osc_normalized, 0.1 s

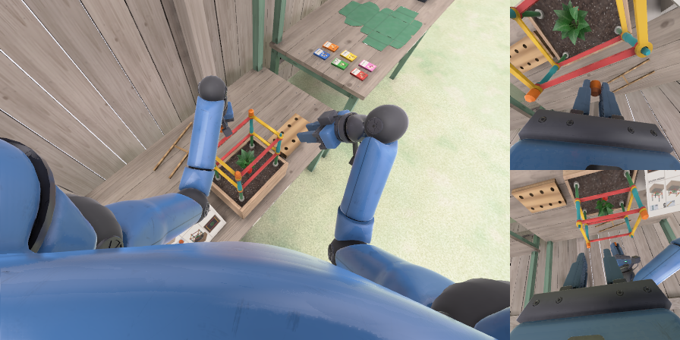R 489 -59 1217, 34 57 -75, -86 52 0, 32. L 564 233 1069, 17 8 -98, -42 91 0, 20. Base. Camera 92 12 1738, 43 9 -90, 19 -98 0

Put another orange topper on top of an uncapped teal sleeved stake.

[0.000, 0.000, 0.000, 0.000, 0.000, 0.000, 0.31, 0.028, -0.128, 0.044, 0.002, 0.000, -0.112, 1.00, 0.000, 0.000, 0.000]
